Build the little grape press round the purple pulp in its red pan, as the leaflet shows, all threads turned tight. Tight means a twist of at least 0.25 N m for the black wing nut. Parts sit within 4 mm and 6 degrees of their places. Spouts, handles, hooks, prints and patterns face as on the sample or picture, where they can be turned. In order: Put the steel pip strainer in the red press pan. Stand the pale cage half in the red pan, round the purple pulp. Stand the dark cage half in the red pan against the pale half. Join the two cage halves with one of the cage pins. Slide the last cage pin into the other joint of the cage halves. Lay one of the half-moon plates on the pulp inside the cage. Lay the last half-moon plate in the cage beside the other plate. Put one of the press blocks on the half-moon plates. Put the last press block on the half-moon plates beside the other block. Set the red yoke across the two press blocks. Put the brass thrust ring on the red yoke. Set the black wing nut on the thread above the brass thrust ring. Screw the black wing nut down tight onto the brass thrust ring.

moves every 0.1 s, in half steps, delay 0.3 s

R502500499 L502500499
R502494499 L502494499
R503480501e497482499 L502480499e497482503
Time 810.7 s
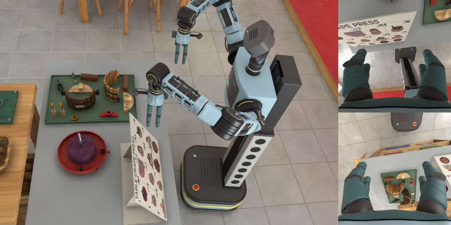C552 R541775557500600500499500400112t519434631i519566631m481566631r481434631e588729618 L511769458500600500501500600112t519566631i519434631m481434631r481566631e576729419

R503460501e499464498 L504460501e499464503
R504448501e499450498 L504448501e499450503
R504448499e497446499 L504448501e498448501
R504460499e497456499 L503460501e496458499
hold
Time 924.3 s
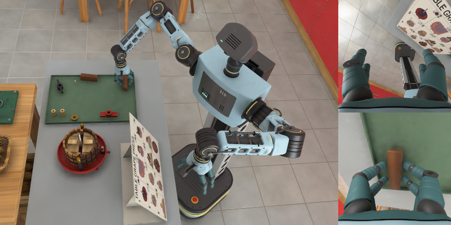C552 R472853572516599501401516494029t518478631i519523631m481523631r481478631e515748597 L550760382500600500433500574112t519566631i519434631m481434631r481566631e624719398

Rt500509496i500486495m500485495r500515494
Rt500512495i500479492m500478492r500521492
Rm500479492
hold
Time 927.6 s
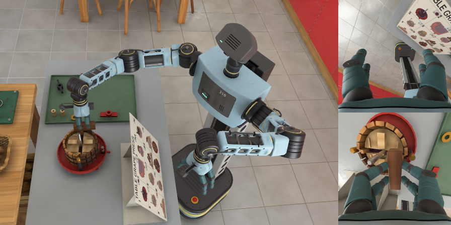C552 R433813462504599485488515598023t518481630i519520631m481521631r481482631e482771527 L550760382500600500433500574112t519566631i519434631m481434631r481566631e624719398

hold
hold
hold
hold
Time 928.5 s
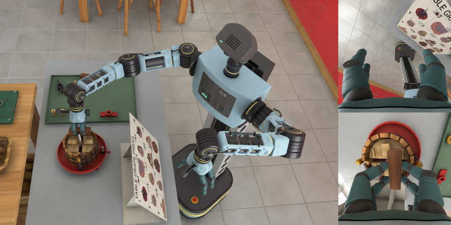C552 R431816459501599485492515598023t518481630i519520631m481520631r481482631e482771524 L550760382500600500433500574112t519566631i519434631m481434631r481566631e624719398

R503498503
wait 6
R502510495
R503520490498502501500
R503528490
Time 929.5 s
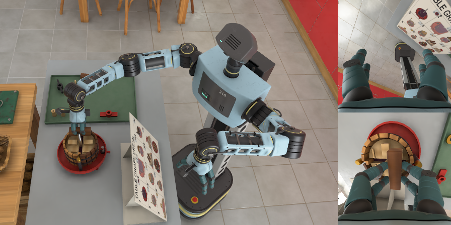C552 R431816460501599485492515598023t518481630i519520631m481520631r481482631e482771524 L550760382500600500433500574112t519566631i519434631m481434631r481566631e624719398

R504530494
R504530499
R504528501
R503526501
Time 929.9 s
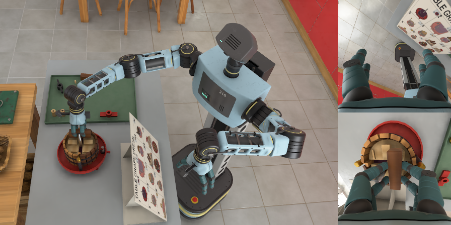C552 R431820458501599484493516598023t518481630i519520631m481520631r481482631e483772523 L550760382500600500433500574112t519566631i519434631m481434631r481566631e624719398

R503522501
R503516501
hold
hold
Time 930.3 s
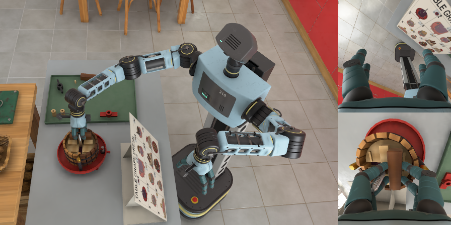C552 R431825458501599484493516598023t518481631i519520631m481520631r481482631e483774523 L550760382500600500433500574112t519566631i519434631m481434631r481566631e624719398

hold
Rt500505499i500490497m500490497r500510497
Rt500501500i500501500m500501500r500501500
Rt500498500i500502500m500502500r500498500
Rt500496500i500504500m500504500r500496500
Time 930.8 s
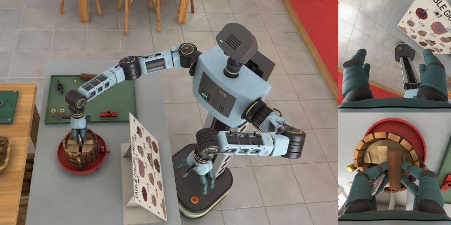C552 R431826458501599484493516598023t518481631i519520631m481520631r481481631e483775523 L550760382500600500433500574112t519566631i519434631m481434631r481566631e624719398

Ri500503500
hold
Rr500498500
Rt500499500r500498500
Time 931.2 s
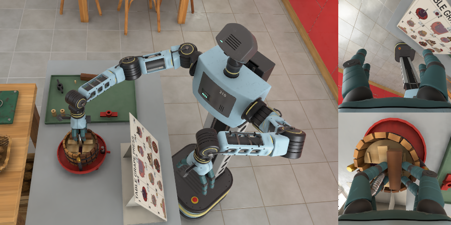C552 R431826458501599484493516598029t518478631i519523631m481523631r481478631e483775523 L550760382500600500433500574112t519566631i519434631m481434631r481566631e624719398

hold
Rt500499500
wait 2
R503480501t500496500i500505500m500504500r500496500
R503458501
R503422501i500504500m500504500
R502398506
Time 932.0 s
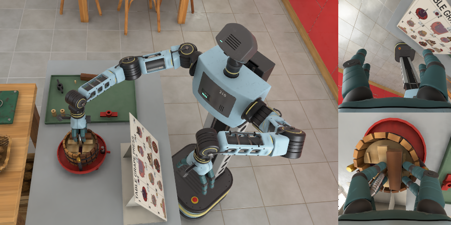C552 R431826458501599484493516598033t518475631i519525631m481525631r481475631e483775523 L550760382500600500433500574112t519566631i519434631m481434631r481566631e624719398

R502394529502500499500t500499500
R497410558
R493444594504502501500
R489476623506502500500
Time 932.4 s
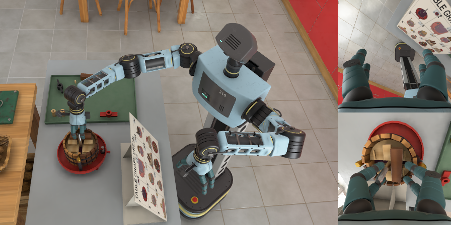C552 R431817458501599484493516598041t518472631i519529631m481528631r481472631e483771523 L550760382500600500433500574112t519566631i519434631m481434631r481566631e624719398

R486504641506504500500
R486518645506504500500
R487528647506504498500
R488530644506502498500
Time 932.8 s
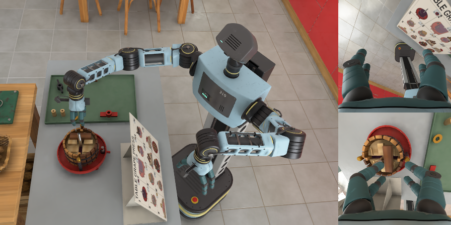C552 R429805472500599486494514599042t518471631i519529631m481529631r481471631e480768538 L550760382500600500433500574112t519566631i519434631m481434631r481566631e624719398

R488532644506502500500
R488532644506502500500
R488532644506502500500
R488532644506504500500
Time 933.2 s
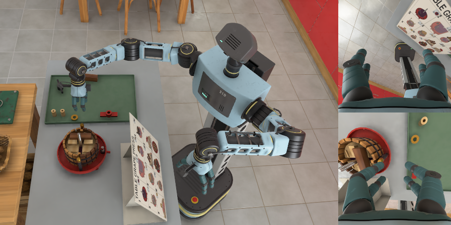C552 R427810496500599488496512599042t518471631i519529631m481529631r481471631e483770555 L550760382500600500432500574112t519566631i519434631m481434631r481566631e624719398

R487532643506504500500
R487532643508504499500
R487532643
R487532643506502500500
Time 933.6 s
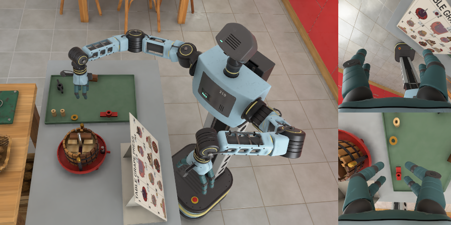C552 R425815516500600491497509600042t518471631i519529631m481529631r481471631e486769566 L550760382500600500433500574112t519566631i519434631m481434631r481566631e624719398

R489534642507502502500
R487534643507504502500
R488538640507504502500
R488542638506504500500
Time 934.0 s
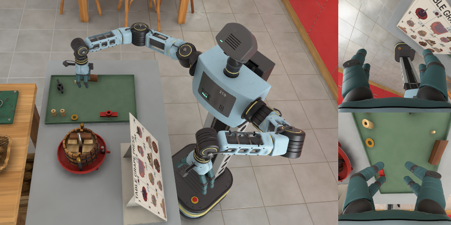C552 R423821542501600494499506600042t518471631i519529631m481529631r481471631e493766578 L550760382500600500433500574112t519566631i519434631m481434631r481566631e624719398

R491552624506502500500
R491556607
R495552574505500502500
R498542543
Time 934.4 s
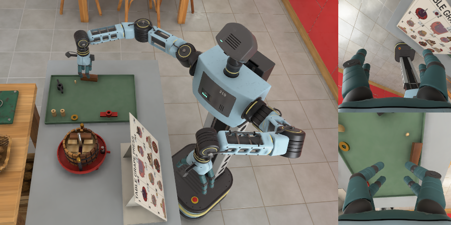C552 R420828564501600498501502600042t518471631i519529631m481529631r481471631e495765581 L550760382500600500433500574112t519566631i519434631m481434631r481566631e624719398

R501526521
R503512508
hold
hold
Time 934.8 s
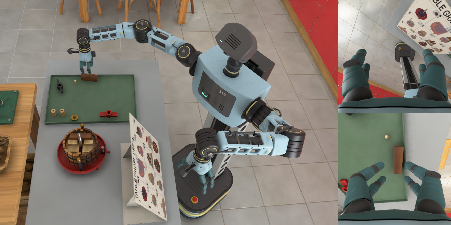C552 R419835575501600499501501600042t518471631i519529631m481529631r481471631e495767581 L550760382500600500433500574112t519566631i519434631m481434631r481566631e624719398

hold
hold
hold
R503498497
hold
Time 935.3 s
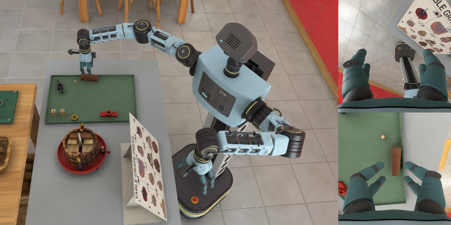C552 R419837576500600500501500600042t518471631i519529631m481529631r481471631e495767581 L550760382500600500433500574112t519566631i519434631m481434631r481566631e624719398

hold
hold
R504496499
hold
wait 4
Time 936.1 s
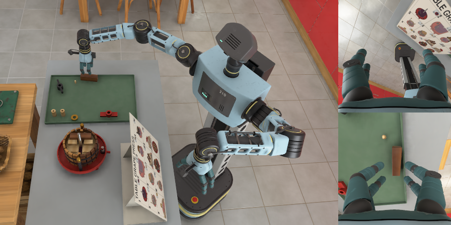C552 R419837576500600500501500600042t518471631i519529631m481529631r481471631e495767581 L550760382500600500433500574112t519566631i519434631m481434631r481566631e624719398

R505516502500502500500
R506536506
R507562508500504500500
R507574508
R506570506500502500500
R505554502
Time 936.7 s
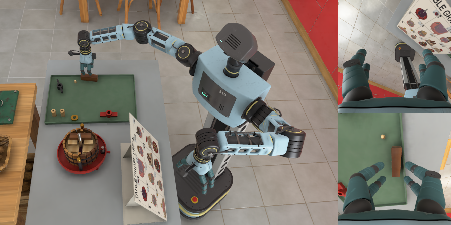C552 R420840576500600500502500600042t518471631i519529631m481529631r481471631e495768580 L550760382500600500433500574112t519566631i519434631m481434631r481566631e624719398

R503530503
R504514501
hold
hold
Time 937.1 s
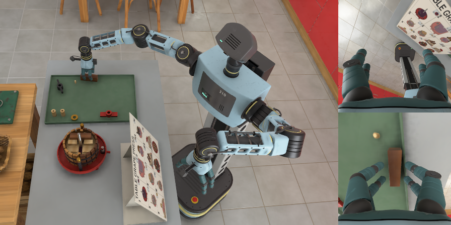C552 R420852577501600500503500600042t518471631i519529631m481529631r481471631e493773577 L550760382500600500433500574112t519566631i519434631m481434631r481566631e624719398

hold
Rt500505500i500495500m500495500r500506500
hold
Rt500505500
Rt500505500i500495500m500495500r500506500
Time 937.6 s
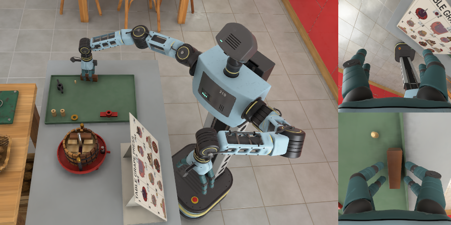C552 R420852577500600500503500600041t518472631i519528631m481528631r481472631e493773577 L550760382500600500433500574112t519566631i519434631m481434631r481566631e624719398

Rt500505500i500495500m500495500r500506500
Rt500505500r500506500
Rt500505500i500496500m500495500r500503500
Rt500502499i500496499m500496499r500505498
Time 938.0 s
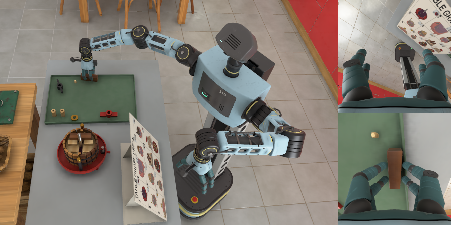C552 R420852577500600500503500600028t518479631i519522631m481522631r481479631e493773577 L550760382500600500433500574112t519566631i519434631m481434631r481566631e624719398

Rt500507497i500488496m500488496r500512495
Rt500511495i500481493m500481493r500520492
Rt500512495i500480492m500480492r500520492
Rt500511496
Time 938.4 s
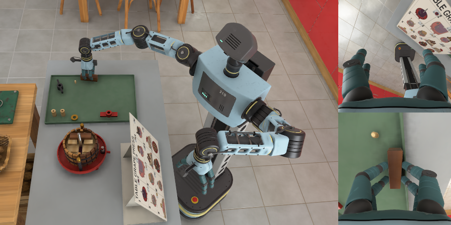C552 R420852577500600500503500600025t518480631i519521631m481521631r481480631e493773577 L550760382500600500433500574112t519566631i519434631m481434631r481566631e624719398

hold
Ri500481493
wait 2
R502484499
R502470499
R501442496500504500500
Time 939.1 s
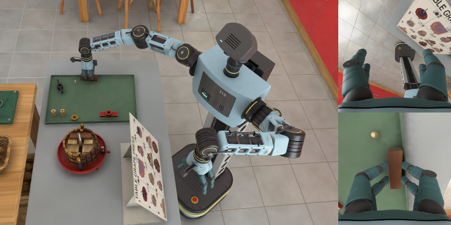C552 R420852577500600500503500600023t518482630i519520631m481520631r481482631e493773577 L550760382500600500433500574112t519566631i519434631m481434631r481566631e624719398

R500418487500508500500
R495396468500518500500
R491382450500528500500
R487380433500538500500
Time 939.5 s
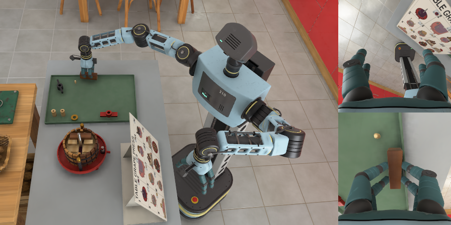C552 R420846577500600500504500600023t518482630i519520631m481520631r481482631e494770579 L550760382500600500433500574112t519566631i519434631m481434631r481566631e624719398

R483380423500544500500
R482384415500548500500
R479386412500552500500
R480388409500554500500
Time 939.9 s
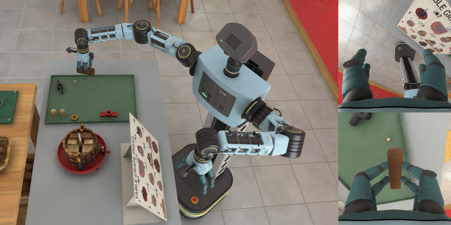C552 R418830569500600500519500598023t518482630i519520631m481520631r481482631e494767580 L550760382500600500433500574112t519566631i519434631m481434631r481566631e624719398

R480392409500554500500
R482398413500550500500
R484410421500544500500
R489428438500534500500
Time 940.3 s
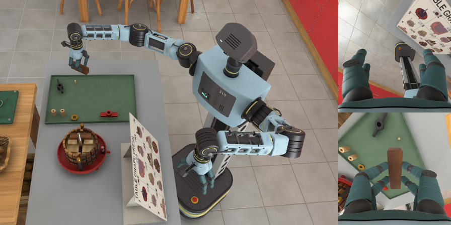C552 R413810554500600500549500587023t518482630i519520631m481520631r481482631e488766570 L550760382500600500433500574112t519566631i519434631m481434631r481566631e624719398

R495448457500524500500
R500470477
hold
R503494497
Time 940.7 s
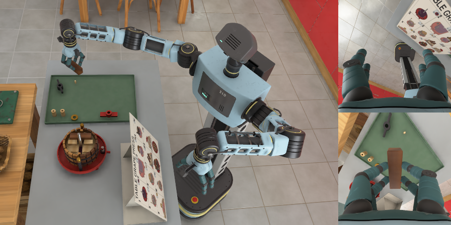C552 R411798544500600500565500576023t518482630i519520631m481520631r481482631e484763561 L550760382500600500433500574112t519566631i519434631m481434631r481566631e624719398

hold
hold
hold
B499499503
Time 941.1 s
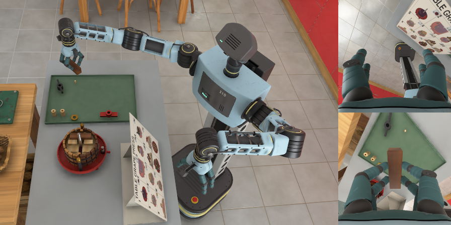C552 R410796542500600500568500573023t518482630i519520631m481520631r481482631e483761557 L550760382500600500433500574112t519566631i519434631m481434631r481566631e624719398

B495496514
B489491529
B484486544
B480482556
B477480566
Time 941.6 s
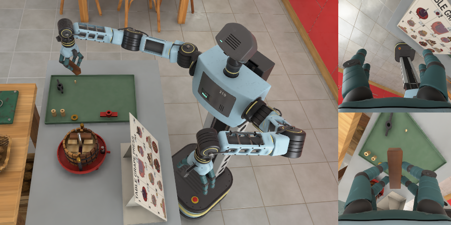C552 R410796540500600500567500574023t518482630i519520631m481520631r481482631e482761556 L552760382500600500431500573112t519566631i519434631m481434631r481566631e626719399

B475478572
B474477574
B475477573
B476478568
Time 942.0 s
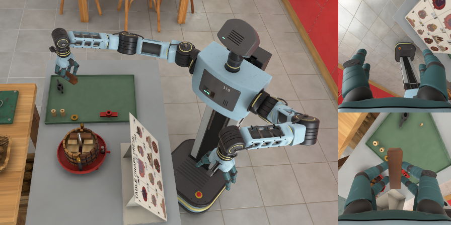C552 R408796517500600500552500585023t518482630i519520631m481520631r481482631e475761545 L576759388500600500419500559112t519566631i519434631m481434631r481566631e649719420

B479481560
B483485548
B488490534
B494495519
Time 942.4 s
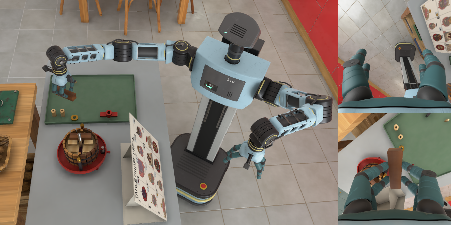C552 R411796491500600500534500594023t518482630i519520631m481520631r481482631e471761532 L602760399500600500409500541112t519566631i519434631m481434631r481566631e665719445

hold
Rt500510497i500480492m500480491 B500500501
B499499502
B498498505
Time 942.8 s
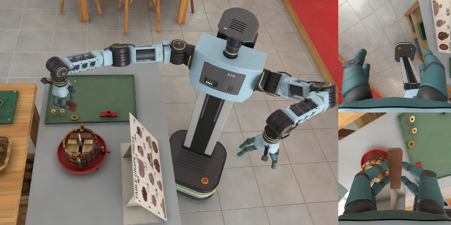C552 R414796480500600500525500597023t518482630i519520631m481520631r481482631e470761527 L612759405500600500406500533112t519566631i519434631m481434631r481566631e670719453

B497498506
B497498507
B497497509
B496497511
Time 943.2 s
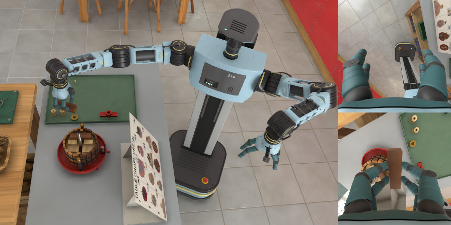C552 R414796479500600500524500597023t518481630i519520630m481520630r481482631e470761527 L613760406500600500405500532112t519566631i519434631m481434631r481566631e671719455

B495497512
B495496513
B495495514
B495495515
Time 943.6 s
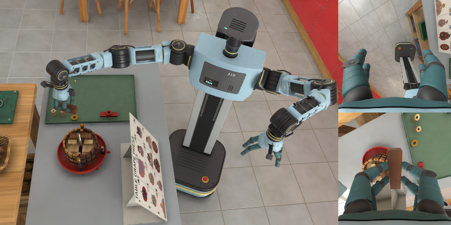C552 R415796475500600500522500598023t518481630i519520630m481520630r481482631e470761525 L616760408500600500405500530112t519566631i519434631m481434631r481566631e673719459

B494496516
B494495517
B494495517
B494495517
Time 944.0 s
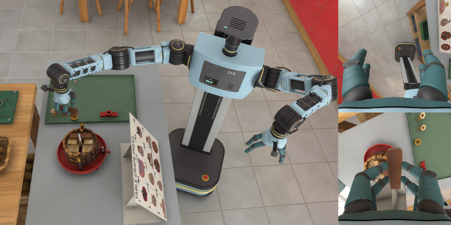C552 R417796471500600500518500598023t518481630i519520630m481520630r481482631e470761522 L620759412500600500403500526112t519566631i519434631m481434631r481566631e675719465

B493495518
B493494519
B493494519
B494495518
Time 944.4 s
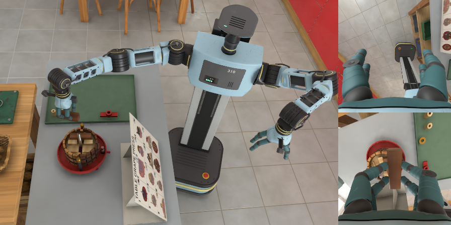C552 R419796465500600500513500599023t518481630i519520630m481520630r481482631e470761519 L626760416500600500402500521112t519566631i519434631m481434631r481566631e678719472

B494495517
B494495517
B494495517
B494495517
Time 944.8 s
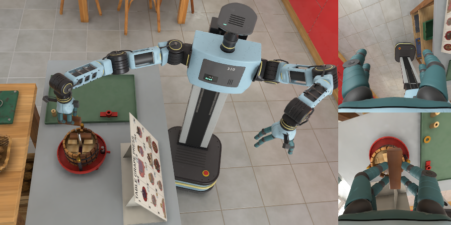C552 R422796459500600500507500600023t518481630i519520630m481520630r481482631e470761515 L631759421500600500401500516112t519566631i519434631m481434631r481566631e680719480

B494495516
B494495515
B495496514
B495497513
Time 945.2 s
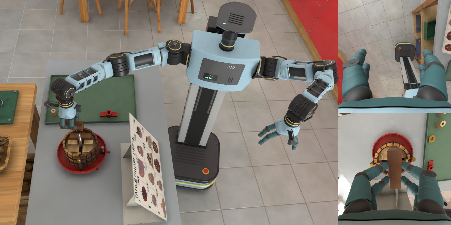C552 R425796453500600500502500600023t518481630i519520630m481520630r481482631e470761512 L636760426500600500401500511112t519566631i519434631m481434631r481566631e681719487

B496497512
B496497510
B497497509
B497498507
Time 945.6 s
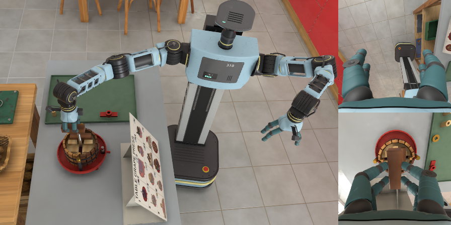C552 R428796449500600500498500600023t518481630i519520630m481520630r481482631e470761509 L639760430500600500400500507112t519566631i519434631m481434631r481566631e683719493

B498498506
B498499504
B499499503
hold
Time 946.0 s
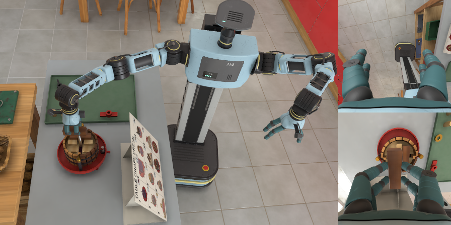C552 R430796446500600500496500600023t518481630i519520630m481520630r481482631e470761508 L641760433500600500400500504112t519566631i519434631m481434631r481566631e683719496

hold
hold
hold
hold
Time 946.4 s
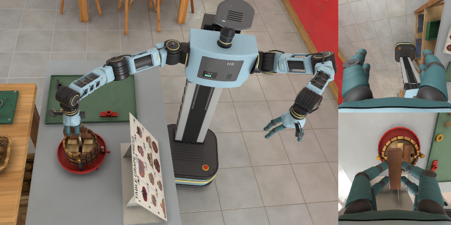C552 R430796445500600500495500600023t518481630i519520630m481520630r481482631e470761508 L642760433500600500400500503112t519566631i519434631m481434631r481566631e683719497

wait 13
R503510503
R504526505
R502552506
R503574508500498500500
R501584508
